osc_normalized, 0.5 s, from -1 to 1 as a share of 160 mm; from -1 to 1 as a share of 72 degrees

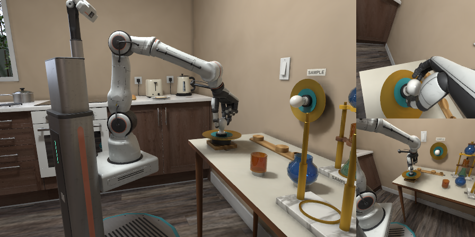R 480 -262 125, 0 -1 -100, 99 14 0, 65, tips 22 23 177, 34 109 178, 9 110 178, -14 57 94, -31 55 85. Base. Camera -427 -929 366, 66 73 -19, 74 -68 -3

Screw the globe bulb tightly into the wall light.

[0.001, -0.002, 0.004, 0.004, 0.001, 0.338, 0.30, -0.004, 0.042, 0.000, -0.006, -0.034, 0.000, 0.000, -0.028, 0.001, 0.000, 0.000, 0.000, 0.000, 0.000, 0.000, 0.000, 0.000, 0.000]
